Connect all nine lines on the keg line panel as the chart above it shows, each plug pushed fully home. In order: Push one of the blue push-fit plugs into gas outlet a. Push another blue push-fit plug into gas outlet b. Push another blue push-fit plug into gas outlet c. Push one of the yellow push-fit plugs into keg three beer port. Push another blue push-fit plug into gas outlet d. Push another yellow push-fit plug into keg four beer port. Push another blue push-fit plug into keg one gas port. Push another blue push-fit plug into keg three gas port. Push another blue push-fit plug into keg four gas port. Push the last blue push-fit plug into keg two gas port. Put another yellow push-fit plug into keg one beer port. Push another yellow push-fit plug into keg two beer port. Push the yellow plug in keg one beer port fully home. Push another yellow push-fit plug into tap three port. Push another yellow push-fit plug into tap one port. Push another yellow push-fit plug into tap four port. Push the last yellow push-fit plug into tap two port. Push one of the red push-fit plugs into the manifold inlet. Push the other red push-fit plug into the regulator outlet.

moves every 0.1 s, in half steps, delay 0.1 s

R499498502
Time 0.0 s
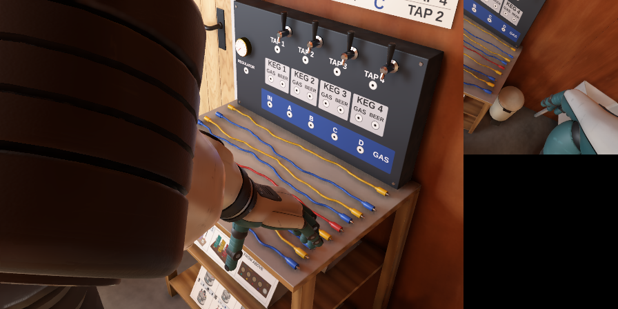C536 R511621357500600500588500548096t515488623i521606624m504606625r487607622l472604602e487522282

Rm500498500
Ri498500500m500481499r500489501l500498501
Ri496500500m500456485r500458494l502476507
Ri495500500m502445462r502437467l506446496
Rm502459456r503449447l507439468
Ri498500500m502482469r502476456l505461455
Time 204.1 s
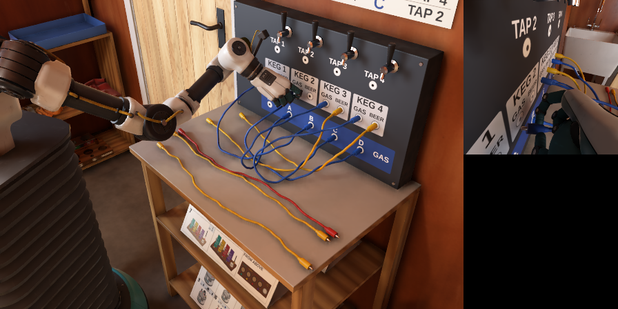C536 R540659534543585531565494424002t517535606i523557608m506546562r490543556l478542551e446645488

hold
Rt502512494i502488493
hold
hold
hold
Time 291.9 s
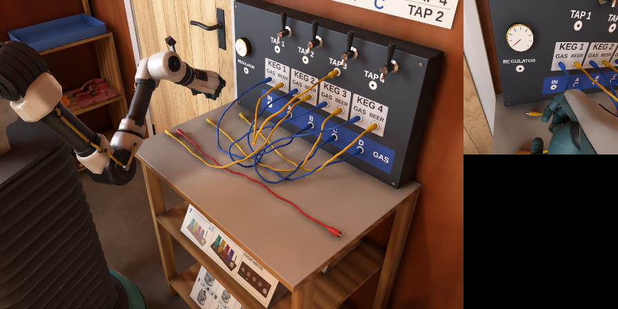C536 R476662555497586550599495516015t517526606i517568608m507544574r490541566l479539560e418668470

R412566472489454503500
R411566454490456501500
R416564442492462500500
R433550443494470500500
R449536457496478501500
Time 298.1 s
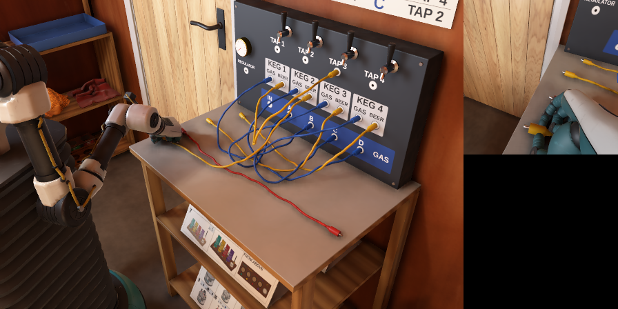C536 R439694542470589535576500565002t518533606i519557608m507544572r490540565l479539558e395674443

Rm500500497r500500497l501501497
R498492501t500506497i500493496m500500497r500500497
R498474501t500508496i501491495m500500497r500500497l500500498
R504452501502504499500m500500497r500500497l500500498
R518430503504514499500m500500497r500500497l500500498
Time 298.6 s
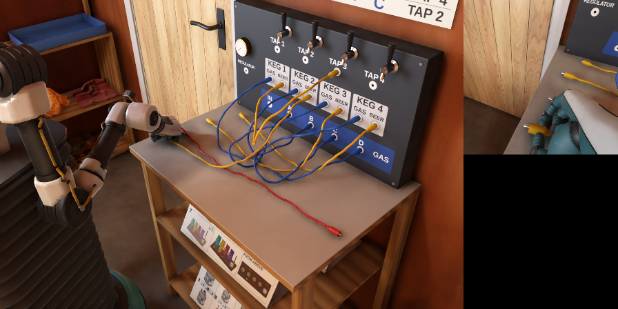C536 R440690542470589535577500564002t518533607i518557608m507544567r491540560l479540555e396674444

R534420502504526499500m500500497l500501498
R551418503506538498500
R564418504508546498500t501508496m500501498r499501498l500501498
R568422505508550498500t501510495i502489494m500501498
R566422505507550496500t501512494i503487493r500501499
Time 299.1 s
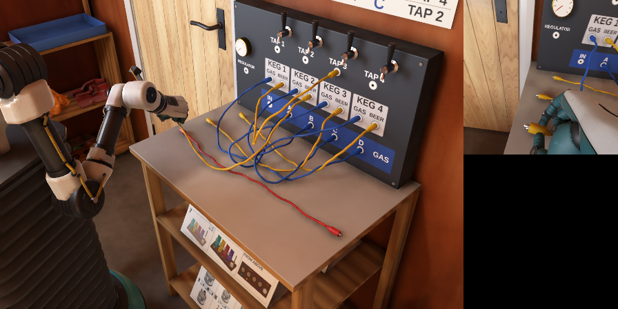C536 R451673543482587546591497541002t518533606i518557608m507544564r490540557l479541552e402674449

R564426504507550496500t501514493i503486492r500502499
R561432501507550496500t501515491i503485490
R558438497505552494500t502517490i504483489
R553442496505552494500r500501499
R549450496504552493500
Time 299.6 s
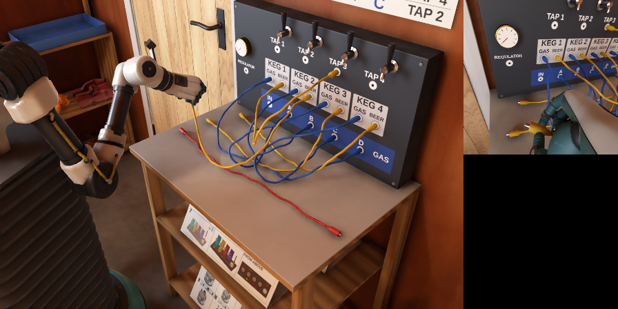C536 R468657543507584553600493499002t518534606i519556608m507545563r490542556l478541551e407672466

R546456492504550493500
R541462490503550491500
R540464488503552491500
R542466487502552491500t501516491i504484490
R549460489502552491500t500514493i503486492
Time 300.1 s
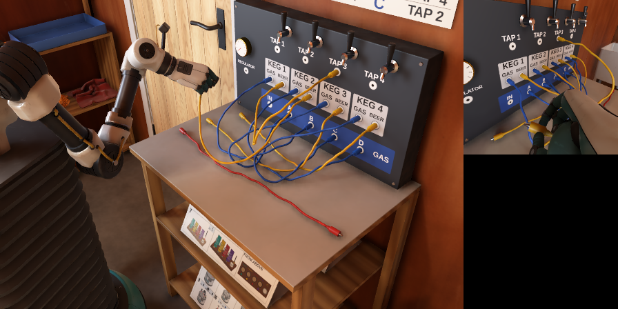C536 R482646541537581546587487453002t519534606i519556608m507545563r490543556l478541551e409667484

R566452491502550491500t500509496i502490495m500501499r499501499l500501499
R584442495502546493500t500508496i502491495
R604434500500534494500r500501500
R613434508499522496500
R609446515499514498500t500509495i501490494l500500501
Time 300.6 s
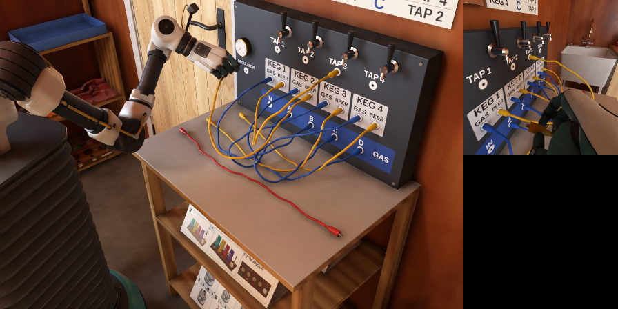C536 R502635540554578532567483428003t518533607i519557609m507546562r490543555l478542550e422657494

R595464524499508498500t500511494i502488493m500500501
R574486532t501513493i503487492
R557500537t501514492i503485490
R544508537t501516491i504484489
R535508531t501517490i504483488
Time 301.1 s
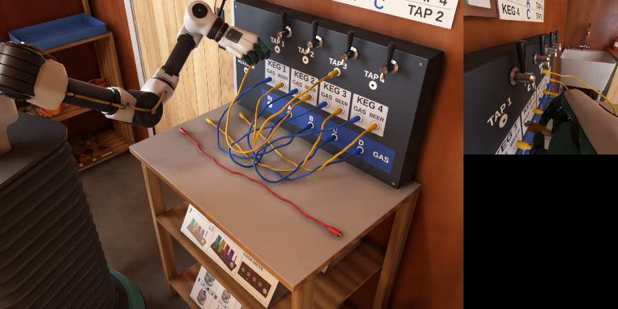C536 R523630547556578528563483424002t518534606i519556608m507546563r490544556l478542551e435642501

R518504518
R504500507i503484489
Rt501515492i503485491
Rt500510495i502489494m500500499l501500499
Rt500508496i501491495
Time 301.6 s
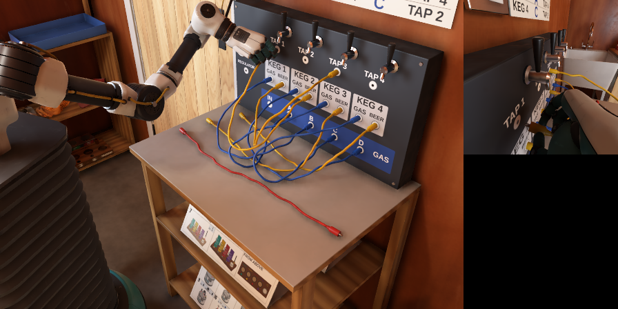C536 R527631550556578529563482425002t518534606i519556608m507546563r490544556l478542551e436638504

hold
hold
R496494499
hold
hold
hold
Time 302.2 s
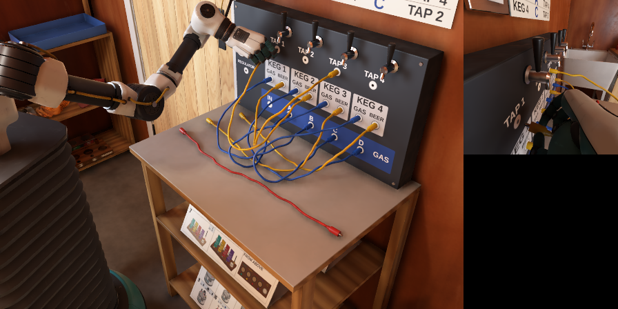C536 R526631550556578529563482425002t518534607i518557608m507546562r490544556l478542550e436638504

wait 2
R502496501494510508500m500500501l500500501
R508496506488516516500t500509495i502489494
R506494507490514516500
hold
R499498498t500510495i502488493
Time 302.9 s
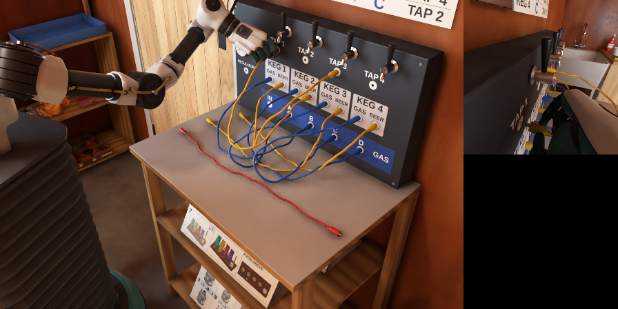C536 R528631551551583521559483421002t518534606i518557608m507546563r490544556l478542551e437631509

R502496501t500509496i502489494
R506494505
R506494507
R502492506501498498500
R497490505503498495500t502510494i502489493
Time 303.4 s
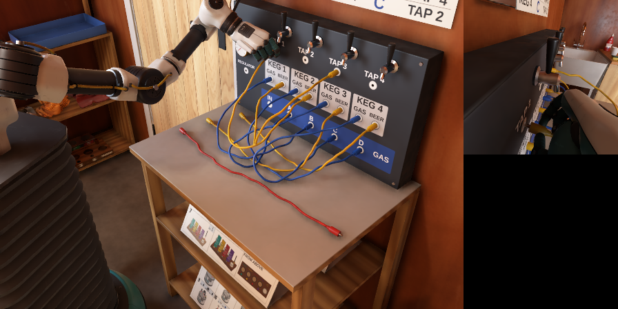C536 R529631552551584520559483421002t517534607i518556609m507546563r490544556l478542551e438629510

R495486506507498489500t503512493i503487491
R496488507510496484500t503514492i504485490
R498488509515494479500t503516491i504484489
R502488508518494476500t503518490i504482488
R502488506513496481500t503519488i505480486
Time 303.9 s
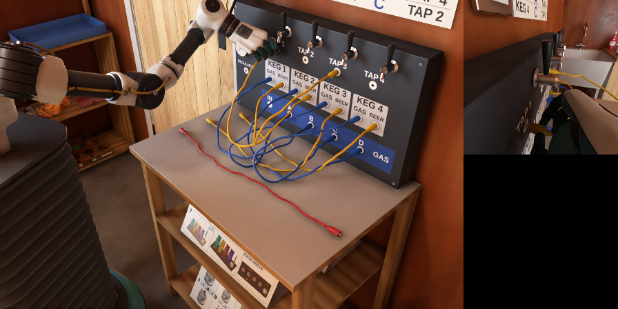C536 R529630553558578526559483421002t517534606i518557608m507546563r490544556l478542551e437633508

Rt503520488
hold
hold
R499488511502502499500t505524484i506476481
R498486515498506501500t505525483i506475480
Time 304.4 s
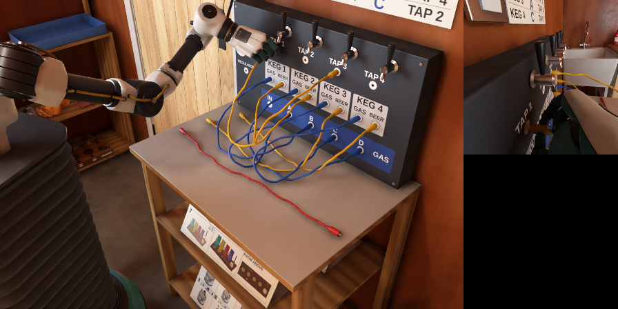C536 R530630553563572531559483421002t516534606i518557609m507546563r490544556l478542551e436636506

R498484515493508496500
R500486515484506490500t505525483
R502488514481502485500
R502488514481500485500
R504488513494500495500i506473479
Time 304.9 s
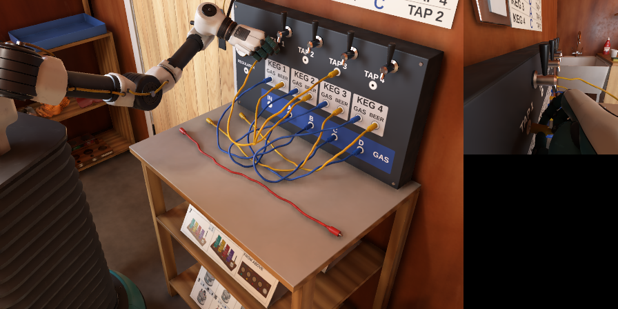C536 R530630554567571520553473419001t516535606i518557609m507546563r490544556l478542551e435633509

R504488513510502505500
R507488515521502513500
R508490514521502513500
R509490516514502511500
R507490515
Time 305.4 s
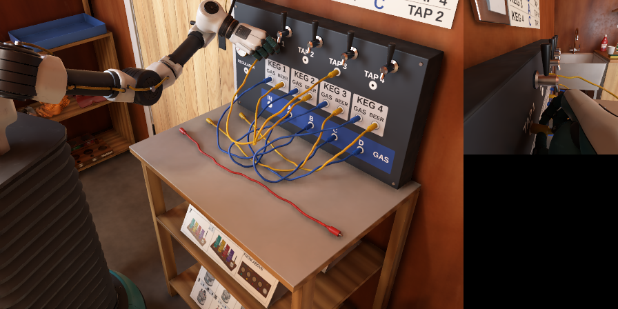C536 R531630555564573522552480417001t515535606i518558609m507546563r490544556l478542551e436630511

hold
hold
R498492509501494498500
R492492502503488495500
R489492499503490495500
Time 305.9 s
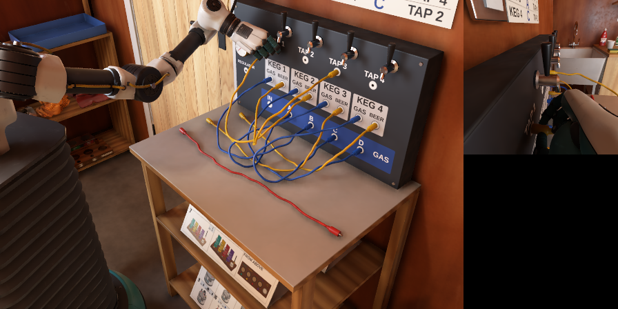C536 R531630555563574525553483417001t515536606i518558609m507546563r490544556l478542551e436631510

R487492500
hold
hold
Rt505525482
hold
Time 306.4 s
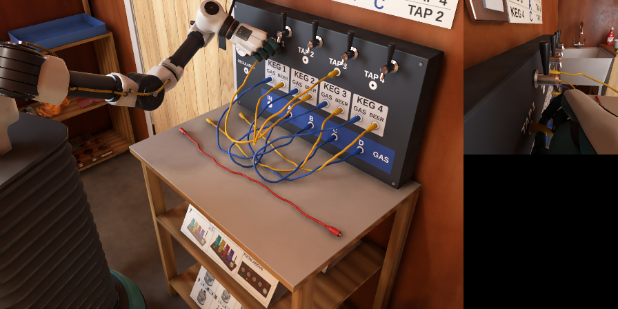C536 R530630555563573527555483418001t517536606i518558610m507546563r490544556l478542551e436633509

hold
R494490502t504523485i506475481m500499501r500499501l501499500
R495490506t502511492i503487490m500499504r499500503l500499501
R495488506t501498499i500504497m500498509r500496506l501497505
R492486502t501491501i499510498m499500508r500496507l501498505
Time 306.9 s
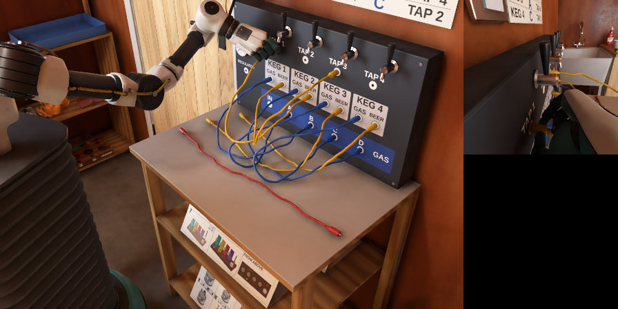C536 R530630555563573527555483418001t517535606i518558609m507544565r490543557l478541552e436632509

R480482489t501489502i499510498m500500503r500498508l500499504
R463484474m500500502r500500506l500500502
R446482460500496500500t500498499i500502500m500500502r500500502l500500502
R435486459499492502500m500500503r500500501
R429504478498478507500i500499501l500500502
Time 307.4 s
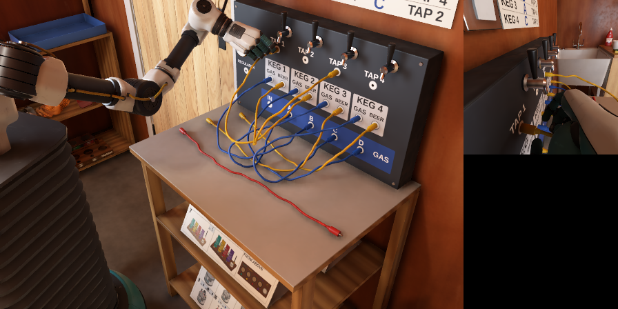C536 R523626550562573529557483419016t518526607i517569607m506544573r490540566l478539557e434640504

R428524503497464511500
R429540521496456514500
R435542528493454512500l501500501
R438544529491454513500
R438546529491452513500
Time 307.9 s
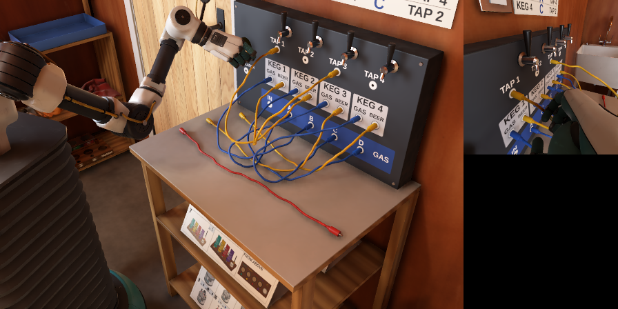C536 R507633552546578542578487438014t518526606i517568608m506544574r490540567l478539559e427651498

R440550524489454514500
R442558522489454512500
R443568519487454512500
R445576519486452510500
R450582513486454510500
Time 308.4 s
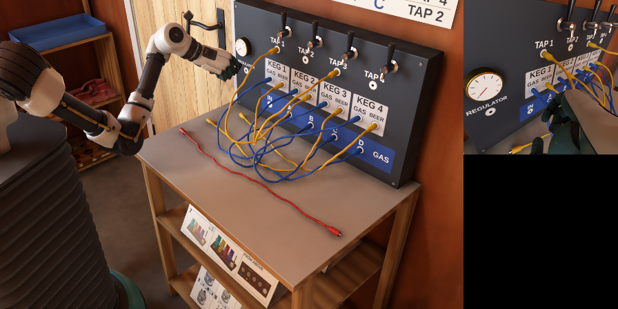C536 R491650559517587547597493478014t518526606i517568608m506544574r490540567l479539560e420661489

R451588511484454509500
R452590508483454507500
R458588506483454505500
R474580495487454504500
R492568481490456503500
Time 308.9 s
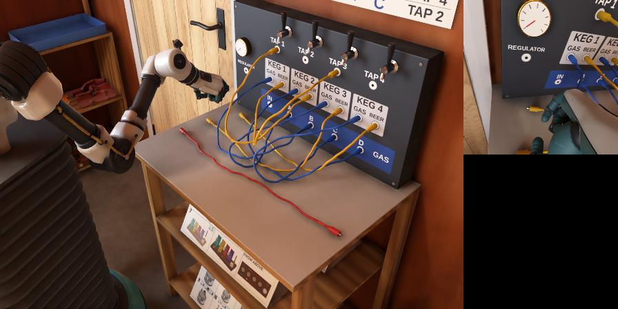C536 R479673561495593536598499518014t518526606i517568608m506544574r490540567l479539560e416666479

R510548472496464501500
R517530472500474500500
R511510482502486499500
R502500493500494500500
hold
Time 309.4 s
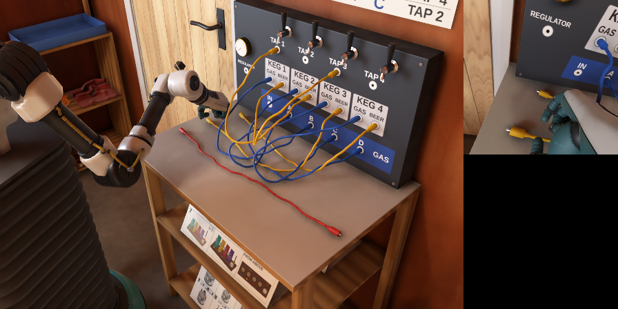C536 R481683555486594531591500541014t518526606i517568608m506544574r490540567l479539560e423666467

Rl500499500
hold
R499496498
hold
R501498498
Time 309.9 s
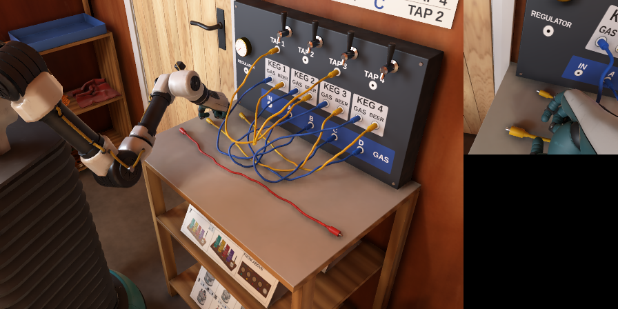C536 R481682555486594531591500541014t518526606i517568608m506544574r490540567l479538560e423666467

hold
hold
Rl500501500
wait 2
R493510511507492502500
R489528524512484505500
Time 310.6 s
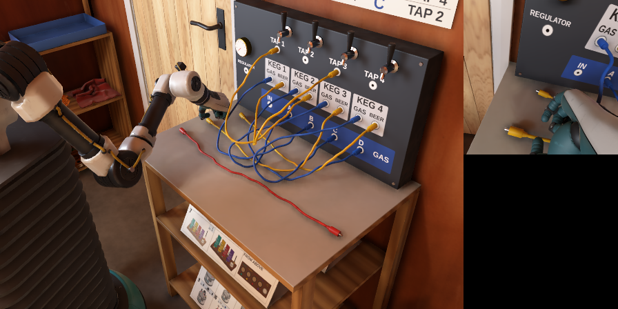C536 R481683555486594531591500541014t518526606i517568608m506544574r490540567l479539559e423666467

R485544532517480507500l501500500
R485548532517482507500
R489544520511488507500
R494534508505494503500
R496516501
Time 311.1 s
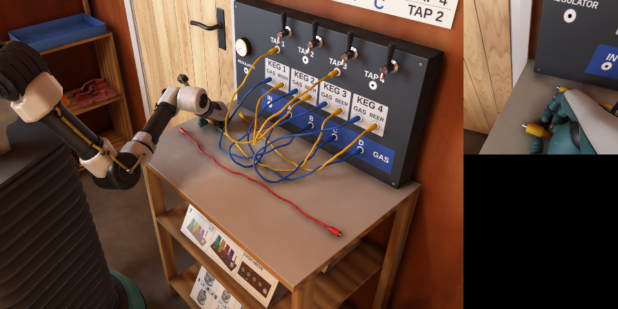C536 R478694562475589538585501553014t518526606i517568608m506544574r490540567l479539559e423667466

hold
Rr500500499
R498502499
Rt499499501
hold
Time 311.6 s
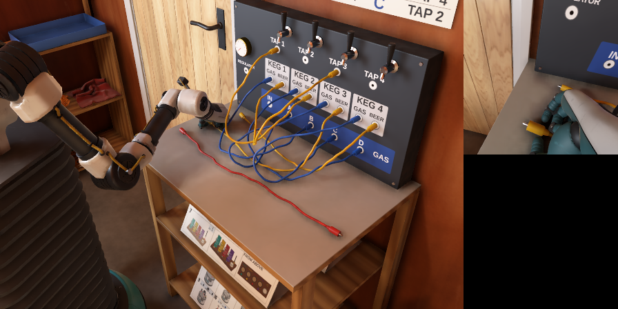C536 R478694562476589539584500554014t518527606i517568608m506544574r490540566l479539559e422667466

hold
R498500499t500504501i501495500
R496496499
hold
Rt499503500i500495500
Rt500502500i500495500
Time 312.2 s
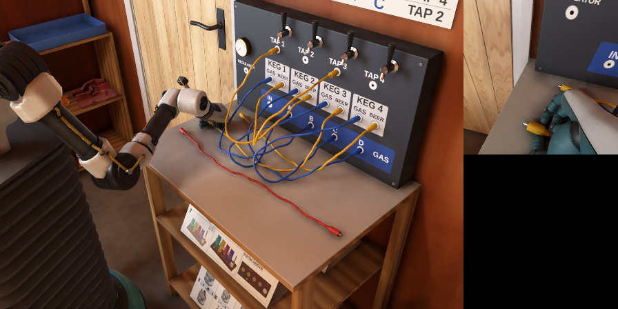C536 R478694562476589538585500553008t518530607i518563608m506544574r490540566l479539559e422667466

Rt499498500i500495500
Rt500496500i501495500
Rt500500499i500499499
Rt500504499i500498498m500500499r500501499l500500499
Rt500506498i500498498m500500497r500500497l500500497
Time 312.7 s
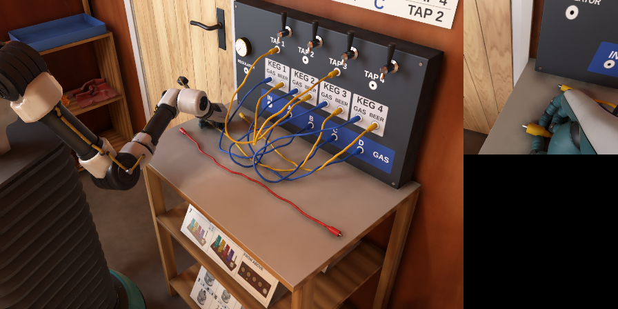C536 R478694562476589538585500553006t518530606i519557607m507544574r490540566l479539559e422667466

hold
Rt500504499i500496499m500500497r500500497
Ri501496499m500500497r500500497l501500498
Rt500504499i501495498m500500497l501501498
Rm500500497r500500497l500501498
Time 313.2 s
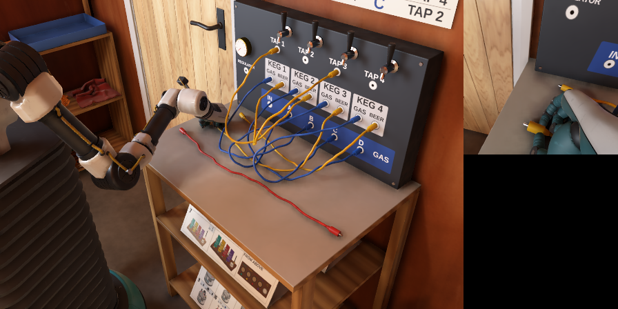C536 R478694562476589538585500553003t518533606i518558608m507544570r490540562l479539556e422667466

Rm500500497l500500498
R496496501m500500497r500501497l500500498
Rm500500497l500501498
Rt501505497i501494497m500500497r500501498l500501498
Rm500501498
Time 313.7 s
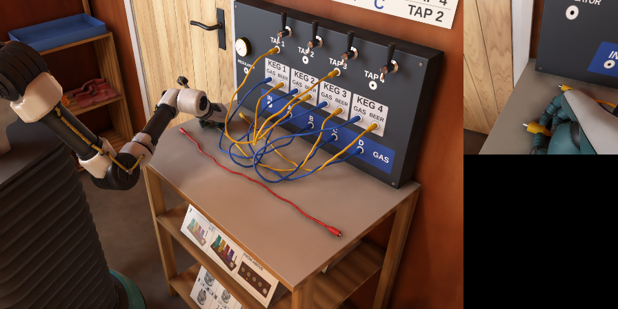C536 R478694562476589538585500553002t518533606i519558608m507544565r490541558l479540553e422667466

Rm500501498r499501499l500501499
R495488497t501508496i502491495m500501500
R492470494t500510495i502489494r500502499
R482454480500502500500i502488494
R469446459502508499500t501511494i502487493r500501499
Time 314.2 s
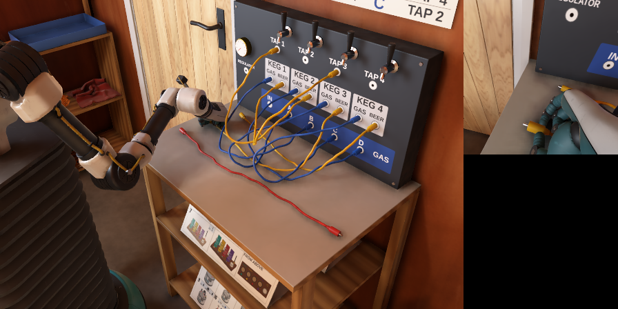C536 R477691562476589539585500553002t518534606i518557608m507545563r490542556l478542551e422667464

R454454430504518499500t502513493i503486492m500500499
R441468403506528498500t502515492i502485490
R441482386506536500500t502517491i500483489
R453488385506542500500
R476490399508546500500
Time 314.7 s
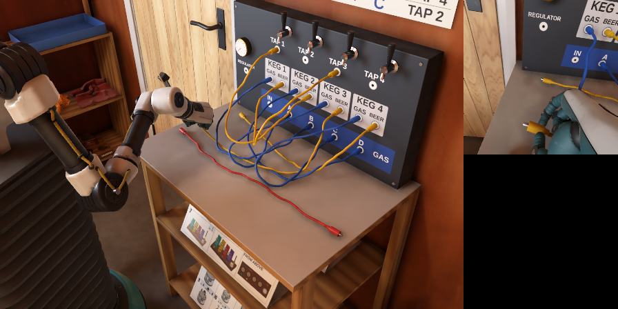C536 R466683541486587546594497534002t517534606i519557608m507545562r490543556l478542551e414669440

R500494416509548502500
R517498430507550502500
R527500438507550502500
R530498439506548500500
R530498439506548498500
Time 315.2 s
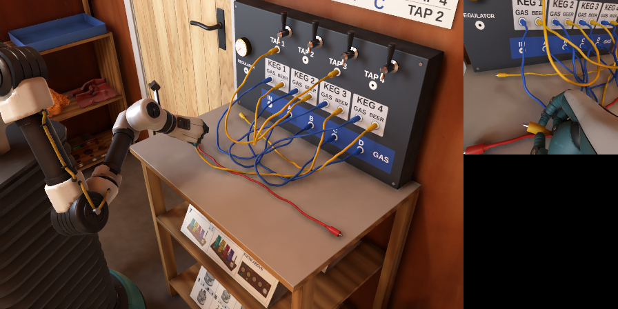C536 R468682524504584554600497497002t517534606i519557608m507545562r490543556l478542551e410667428

R528492441507550496500
R528482446507550494500
R525458453505546488500
R524428461502544480500
R523402472500540473500
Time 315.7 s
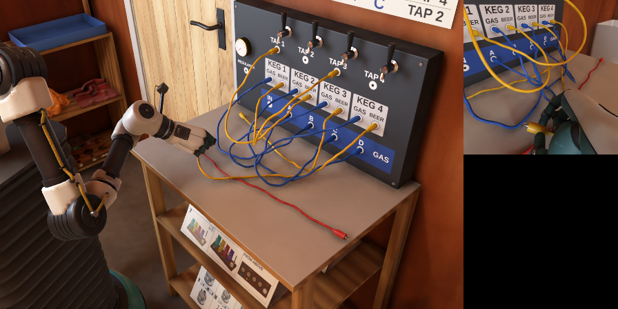C536 R477677508532580551589494455002t517534606i519557608m507545562r490543556l478542551e411666425

R523380485497534468500
R533372490491528469500
R549376489488526472500
R571390487487524477500
R591404483487522483500
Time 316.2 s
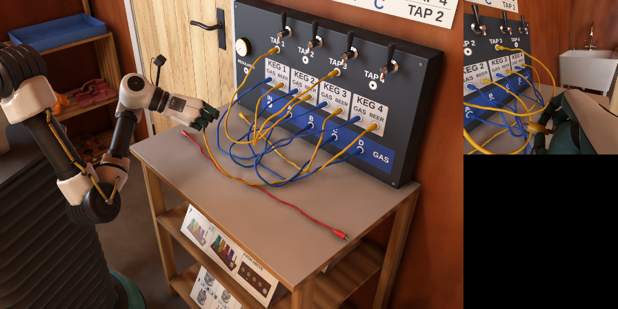C536 R487649503562570535570472434002t517534606i519557608m507545562r490543556l478542551e423666440

R603416481484520490500
R611424479485520492500
R613428481486518494500
R615432480486518496500
R617434479486516496500
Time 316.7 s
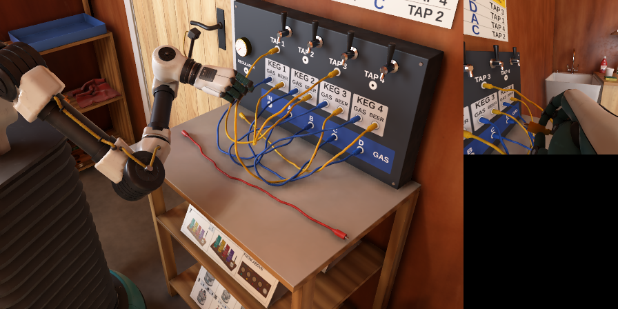C536 R512632498571568518557459429002t517534606i519557608m507545562r490543556l478542551e445650442

R618442477487514498500
R623454471491510498500
R625472464496504499500
R625492458501496502500
R624510452505490503500
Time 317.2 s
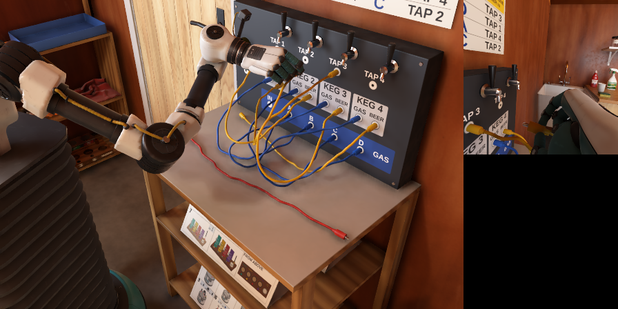C536 R542620492573568504549452427002t517534606i519557608m507545562r490543556l478542551e457637448

R622522453508486506500
R613530460513486509500
R597530475517488514500
R574532495522492518500
R550530512525496520500
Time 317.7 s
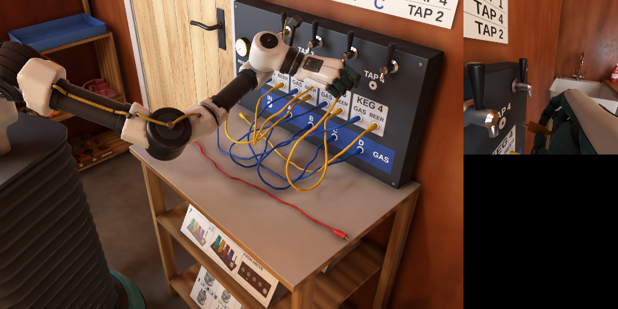C536 R574626481566573517559465427002t517534606i519557608m507545562r490543556l478542551e463627452

R534526521523498520500
R521518521517498516500
R507508515
hold
hold
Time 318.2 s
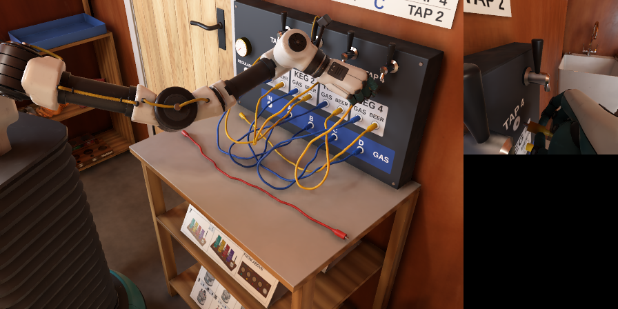C536 R581631486556578529563483424002t517534606i519557608m507545562r490543556l478542551e464622463

hold
hold
hold
hold
hold
